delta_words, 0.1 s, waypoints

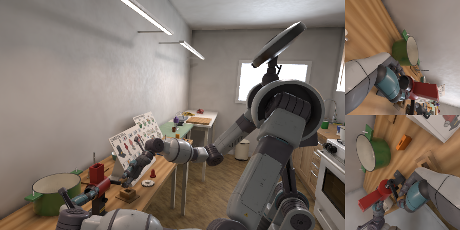R -207 459 892, -28 2 -96, -37 92 13, 10, tips 21 37 153, 29 67 155, 5 69 155. L -318 468 770, 24 -2 97, 79 -58 -21, 47, tips 21 -21 153, 30 -89 155, 6 -89 155. Base. Camera 1453, 1 17 99, 100 -4 0

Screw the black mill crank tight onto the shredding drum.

R left 3 up 13 near 3 tipnear 6 cw 1 tipright 11 close 10t505531489i500481492m501490495 L right 1 down 1 away 3 tipaway 0 close 14t502468492i499520495m500510497 B500500500
